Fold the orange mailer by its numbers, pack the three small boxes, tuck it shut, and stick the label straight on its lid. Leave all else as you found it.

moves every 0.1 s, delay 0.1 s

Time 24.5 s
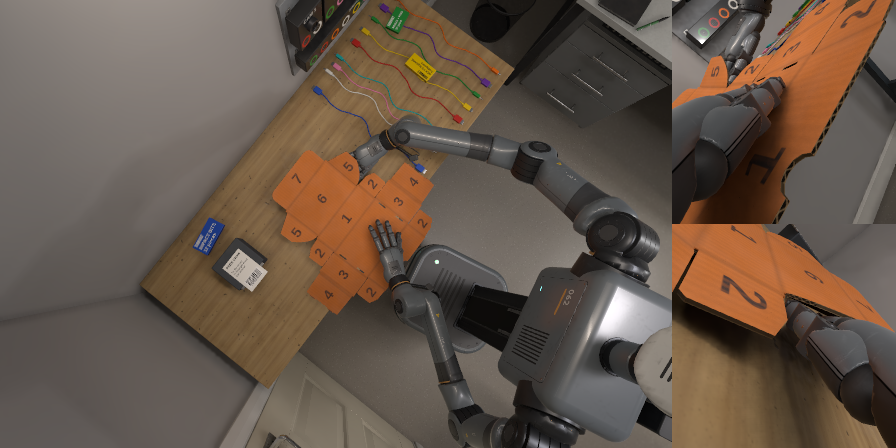C585 R514818329462592499423468445027t558603574i533642598m506653602r478644597e623745313 L539823258478592533522538410030t557396574i534355594m506345599r478356597e586767141

R499498499499499500500i500502494 Lt501500500i499509510m500509510r500502502
R493490493498495499500i500503493 Lm500509510r500501501
R488481485496491499500 Li499509510m500509510r500499500
R492478478493492497500i500502495e494491506 Lm500510510r500499500
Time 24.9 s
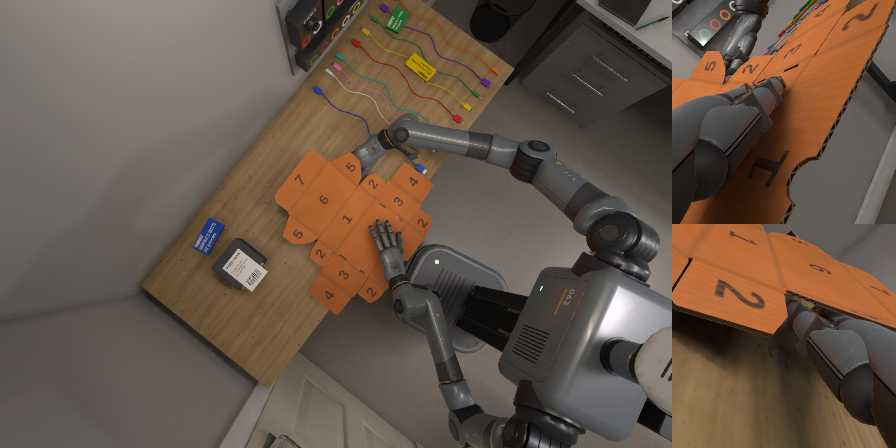C585 R512814326463593494427466441029t558603574i533643593m506653601r478644597e620743313 L539823258477592533522538410029t558397574i533356595m506346600r478356597e586767141

R500480476491496496500i500502496e505493508 Li499509509
R508484476491498495500i500501500 Lm500510510
R513487477492498494500i500499504 Li499509509m500510510
R517490478494498494500i500498505 Lr500500499
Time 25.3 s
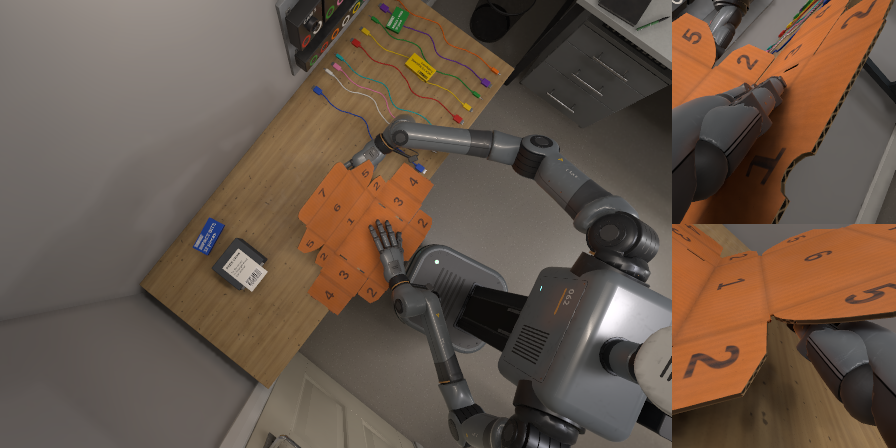C585 R515806315470593481427464442029t557604574i534645592m506653601r478644597e625741317 L539823259478592533522538410028t558397574i533357596m506348602r478356597e586767141

R519491478496498496500i500498504
R522495479497498496500t501499500i500498503 Lm500508508r500500499
R523498480497498495500i500499502 Li499509509
R523502480496498495500t502499500e517496505 Lm500507508
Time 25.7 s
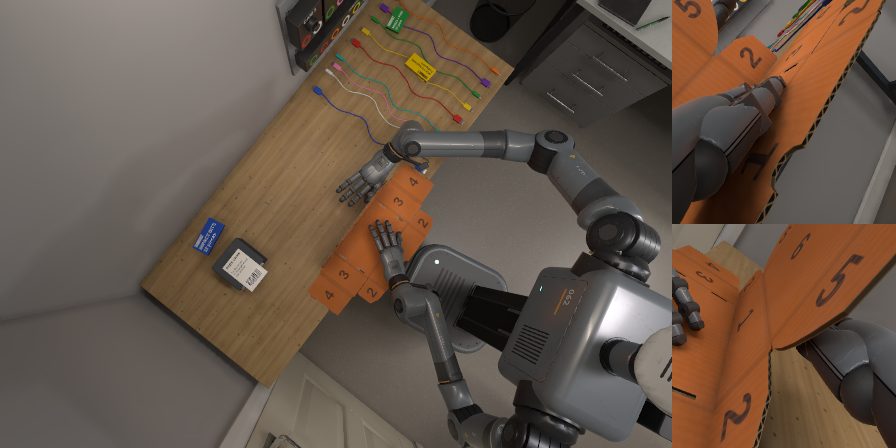C585 R523804307476594476426466442028t556604574i533643596m506653601r478644597e632740319 L539823259478592533522538410027t558397574i533357596m506349603r478356597e586767141

R523506479495498494500t501500500 Lm500507507
R523509480495497492500 Lm500506507
R522511482496496491500t503499500 Lt499500500
R520514485497496492500t506498500 Lm500506506
